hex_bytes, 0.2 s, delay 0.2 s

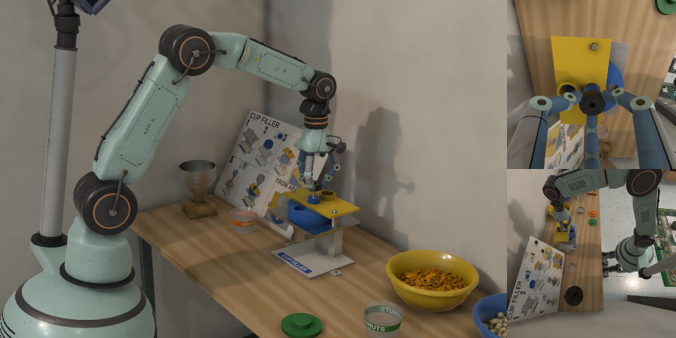R 153 607 1552, 1 100 -3, -99 0 -13, 33, tips 0 -23 146, 22 13 145, -21 13 145. Base. Camera 1584, 0 34 94, 100 1 0

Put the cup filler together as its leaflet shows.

7F3803828800800800DF5800800800800800800800800800800800800
